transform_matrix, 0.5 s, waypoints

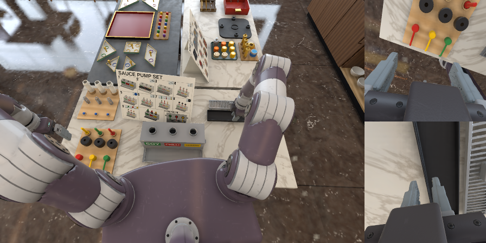R 431 -382 846, -1 0 -100, 98 -19 -1, 26. L 331 459 1067, -1 1 -100, 0 -100 -1, 94. Base. Camera 6 -9 1692, 46 -7 -89, -15 -99 0
right matrix: 0.188 0.982 -0.009 0.431 0.982 -0.188 0.003 -0.382 0.001 -0.010 -1.000 0.846; gripper: 0.026
left matrix: 1.000 -0.001 -0.007 0.331 -0.001 -1.000 0.007 0.459 -0.007 -0.007 -1.000 1.067; gripper: 0.094
base: 0.000 0.000 0.000

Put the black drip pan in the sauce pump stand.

right matrix: 0.189 0.982 -0.003 0.432 0.982 -0.189 -0.001 -0.380 -0.001 -0.003 -1.000 0.801
